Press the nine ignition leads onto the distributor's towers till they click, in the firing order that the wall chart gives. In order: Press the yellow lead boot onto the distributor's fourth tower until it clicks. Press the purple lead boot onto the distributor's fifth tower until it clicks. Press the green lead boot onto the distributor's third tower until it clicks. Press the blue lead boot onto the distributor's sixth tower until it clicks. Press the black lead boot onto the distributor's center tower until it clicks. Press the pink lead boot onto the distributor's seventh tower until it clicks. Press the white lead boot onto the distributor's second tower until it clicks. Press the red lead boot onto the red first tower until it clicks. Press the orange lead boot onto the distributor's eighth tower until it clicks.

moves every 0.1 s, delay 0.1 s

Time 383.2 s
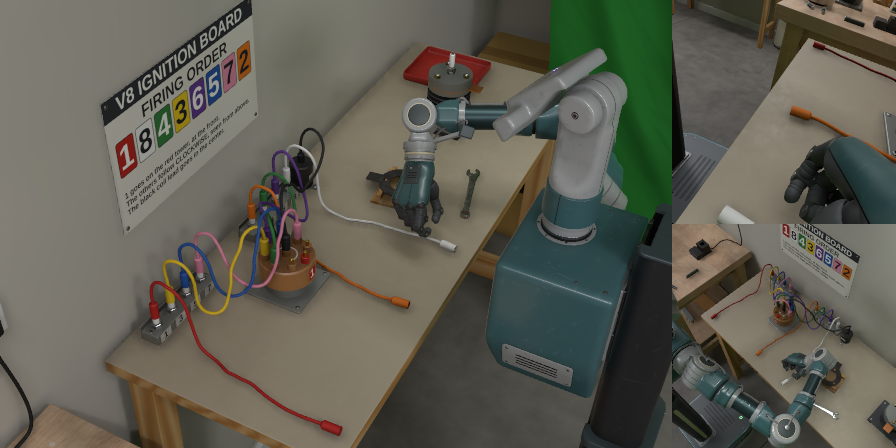C540 R555797594533593482452500412012t517528606i517566608m507544574r490540566l478539560e626741607

R504503500
hold
hold
hold
R505504496500503500500
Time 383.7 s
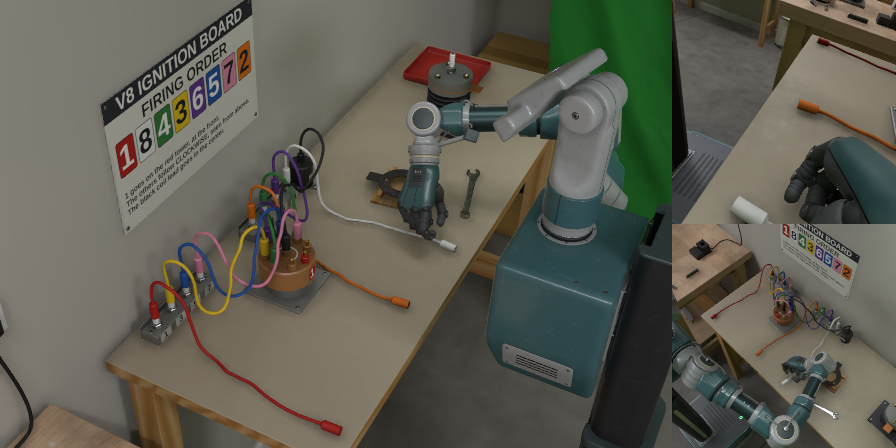C540 R556798594533593483453500412012t517528606i517566608m507544574r490540566l478539560e626741607

R509509493500507499500
R512514492500510499500
R511516492500510500500
R507515494500507500500
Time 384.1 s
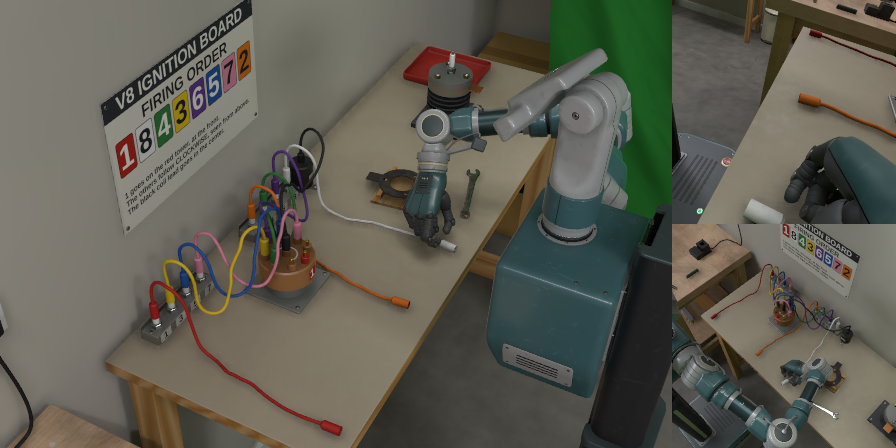C540 R560803591531593479442500418012t517528606i517566608m507544574r490540566l478539560e632737606

R503512496
R501506498
hold
R501500499
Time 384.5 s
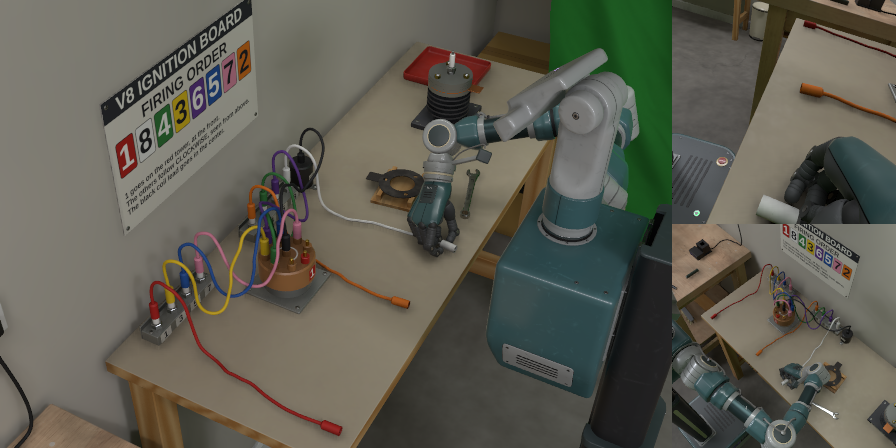C540 R561807591531593478440500420012t517528606i517566608m507544574r490540566l478539560e632737606

hold
Rt500502500i500497500
R500499499t500505500i500495500
R500498499
Ri500495500
Ri500495500
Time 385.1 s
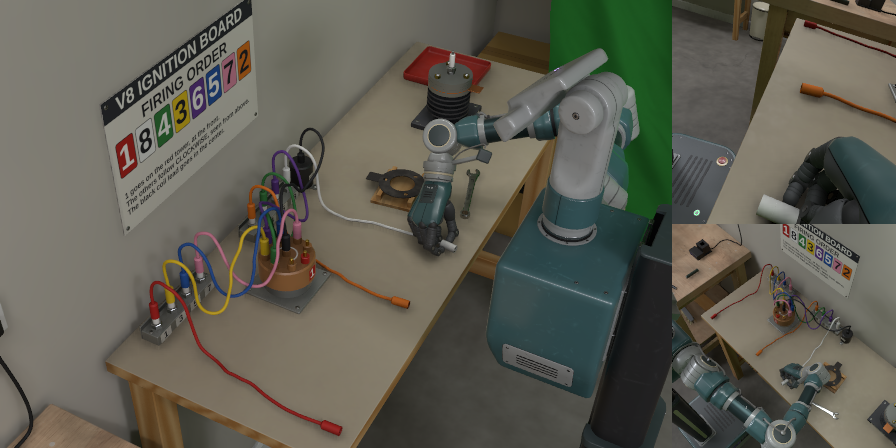C540 R561806591531593478440501420006t517532606i518562608m507544574r490540566l478539560e632737606

Rt500499499i500498498
Rt501507496i501493495m500500498r500501498l501501498
Rt502514493i503488492m500500497r500500497
Rt502515493i502487493m500500497r500500497l501501497
